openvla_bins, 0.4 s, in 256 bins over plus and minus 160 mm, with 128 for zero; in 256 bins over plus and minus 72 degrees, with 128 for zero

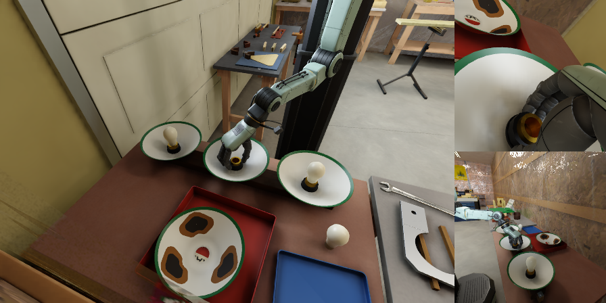R 33 40 806, 0 73 69, -91 28 -29, 45, tips 21 23 149, 31 88 150, 8 87 150, -14 52 68. Base. Camera 1460, -1 -73 -69

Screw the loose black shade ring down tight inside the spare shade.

128 128 128 129 158 157 68 128 128 128 128 128 128 128 128 128 128 128 128 128 128 128
